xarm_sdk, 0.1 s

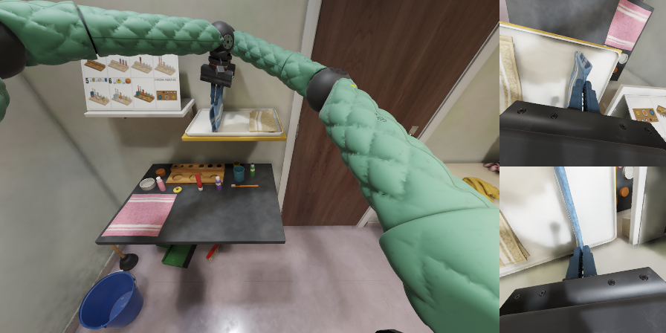R 1044 1 502, 8 21 -97, 13 97 22, 4. L 861 26 501, 8 22 -97, 14 96 23, 4. Base. Head -9 37. Camera 155 -11 709, 78 -12 -61, -15 -99 0
right.set_servo_cartesian([1043.6, 0.9, 501.6, 167.1, 2.9, 171.5])
right.set_gripper_position(31)
left.set_servo_cartesian([861.4, 26.3, 501.2, 166.6, 2.9, 171.2])
left.set_gripper_position(32)
base.move(0.0, 0.0, 0.0)
head.move(-8.5, 37.3)

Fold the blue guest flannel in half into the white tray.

right.set_servo_cartesian([1041.8, -11.4, 489.7, 164.2, 2.8, 171.4])
right.set_gripper_position(0)
left.set_servo_cartesian([859.9, 14.0, 490.4, 164.1, 3.3, 171.1])
left.set_gripper_position(0)
base.move(0.0, 0.1, 0.0)
